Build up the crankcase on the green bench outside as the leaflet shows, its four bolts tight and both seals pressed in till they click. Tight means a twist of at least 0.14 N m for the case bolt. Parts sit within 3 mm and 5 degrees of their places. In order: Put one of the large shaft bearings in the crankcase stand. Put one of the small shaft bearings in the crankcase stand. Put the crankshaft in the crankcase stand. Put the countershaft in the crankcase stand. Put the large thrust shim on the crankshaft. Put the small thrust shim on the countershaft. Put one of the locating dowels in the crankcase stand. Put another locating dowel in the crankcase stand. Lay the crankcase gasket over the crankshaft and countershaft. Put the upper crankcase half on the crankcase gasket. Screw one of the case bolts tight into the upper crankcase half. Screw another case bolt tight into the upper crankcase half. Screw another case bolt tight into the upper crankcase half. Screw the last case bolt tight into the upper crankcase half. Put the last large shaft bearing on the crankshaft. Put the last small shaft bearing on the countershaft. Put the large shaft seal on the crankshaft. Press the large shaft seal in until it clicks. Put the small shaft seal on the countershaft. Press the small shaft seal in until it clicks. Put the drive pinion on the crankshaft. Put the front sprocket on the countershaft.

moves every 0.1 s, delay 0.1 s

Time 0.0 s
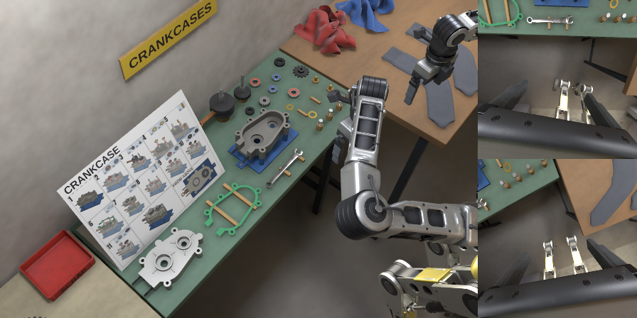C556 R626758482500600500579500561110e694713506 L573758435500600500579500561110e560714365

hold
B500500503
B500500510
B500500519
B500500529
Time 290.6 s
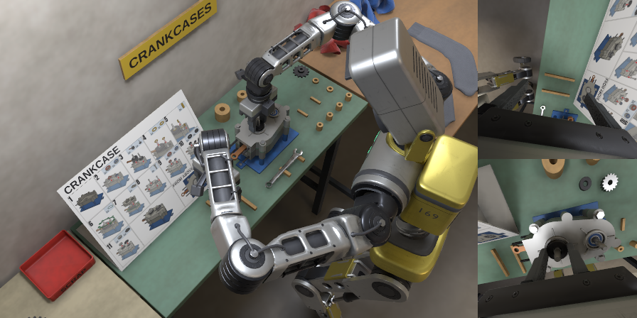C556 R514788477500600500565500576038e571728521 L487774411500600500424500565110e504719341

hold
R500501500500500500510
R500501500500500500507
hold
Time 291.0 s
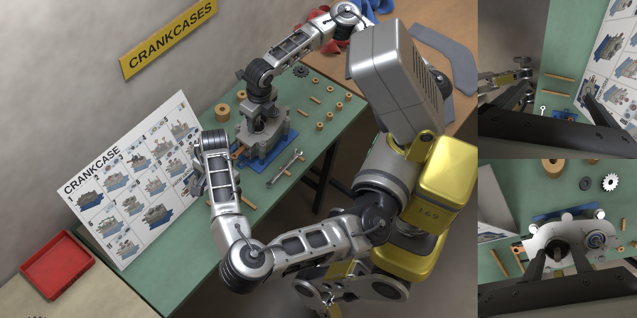C556 R514788477500600500565500576048e571728521 L487774411500600500424500565110e504719341

hold
R500499500
R500497500
R500495500
R500495500
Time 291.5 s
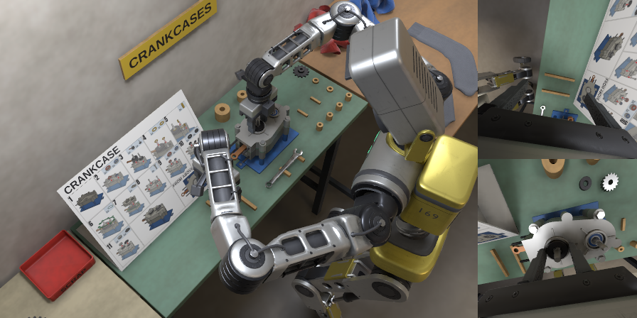C556 R514788477500600500565500576045e571728521 L487774411500600500424500565110e504719341

R500496500
hold
hold
R500500500500500500478
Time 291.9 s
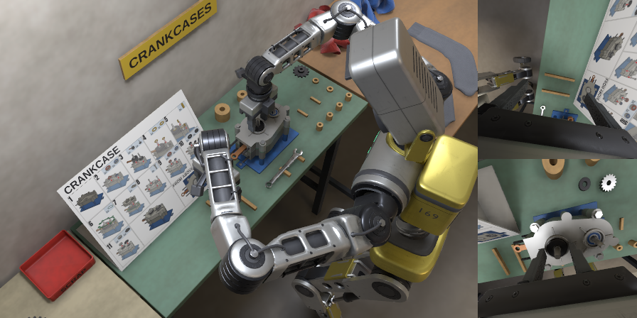C556 R514786477500600500565500576045e571727521 L487774411500600500424500565110e504719341

hold
hold
hold
hold
R500503500
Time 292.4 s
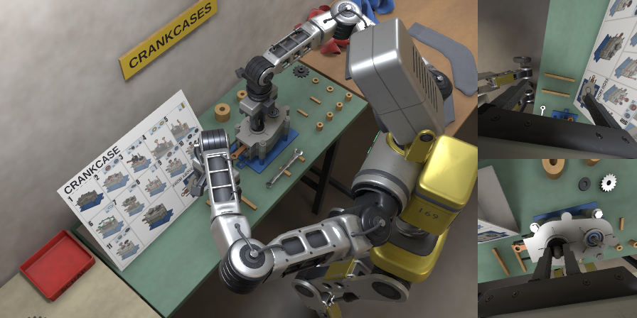C556 R514786477500600500565500576023e571727521 L487774411500600500424500565110e504719341

R500506500
R500508500
R500511500
R500514500
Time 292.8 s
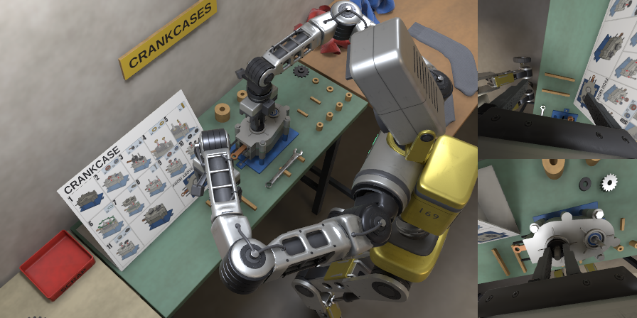C556 R514787477500600500565500576023e571728521 L487774411500600500424500565110e504719341

R500516501
hold
hold
R500512501e500501500
R500507501
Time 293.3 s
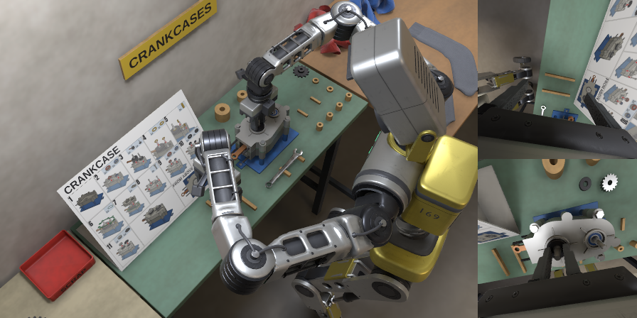C556 R514787477500600500565500576023e571728521 L487774411500600500424500565110e504719341

R500503501
R500499501500500500524
R500498501
R500498500
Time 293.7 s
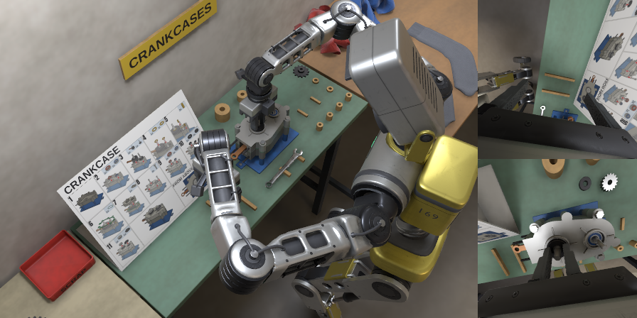C556 R514787477500600500565500576023e571727521 L487774411500600500424500565110e504719341

hold
hold
R500503500
R500505500500500500487
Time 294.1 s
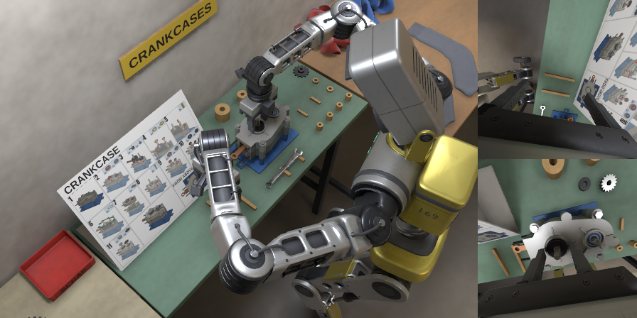C556 R514787477500600500565500576047e571727521 L487774411500600500424500565110e504719341

R500504500
hold
hold
R500502500500500500495
hold
hold
R500500501
R500499501
R500498501
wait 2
R500498500500500500510
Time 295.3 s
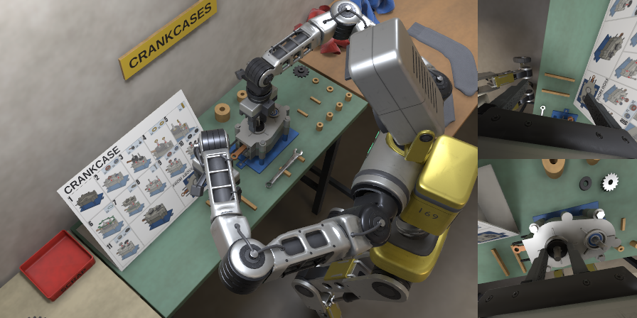C556 R514788477500600500565500576038e571727521 L487774411500600500424500565110e504719341

R500498500500500500508
hold
R500500500
hold
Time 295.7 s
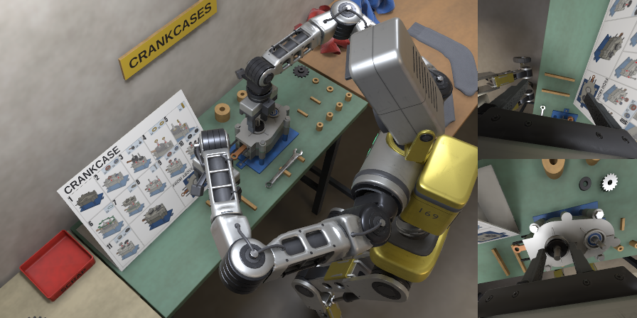C556 R514787477500600500565500576046e571727521 L487774411500600500424500565110e504719341

hold
R500495500
R500489500500499500500
R500480500500494500500
R500473501500486500500
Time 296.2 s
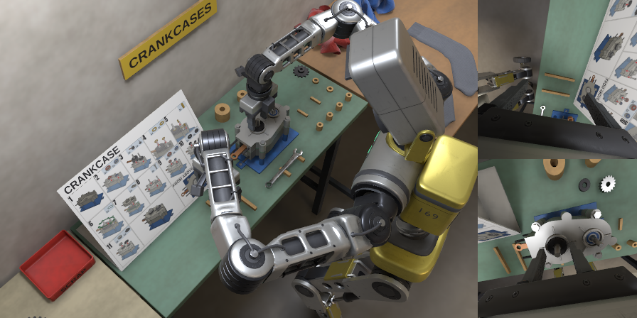C556 R514784477500600500564500577046e571726521 L487774411500600500424500565110e504719341

R499471506500476500500
R499475512500469500500
R498489521500465500500e507498506
R497504528500463500500e508505509
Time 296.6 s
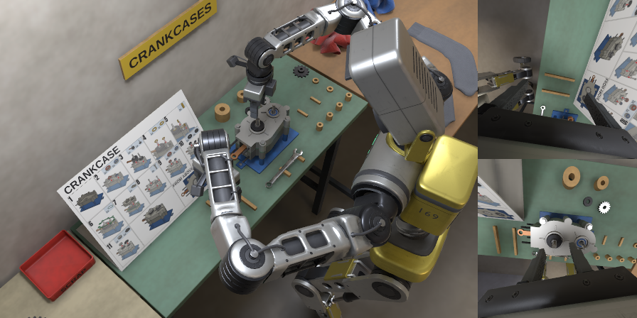C556 R513772481500600499530501595046e573723521 L487774411500600500424500565110e504719341

R496512531500463500500e507512510
R496515530500463500500e507512509
R496515529501463500500
R497515529501463500500
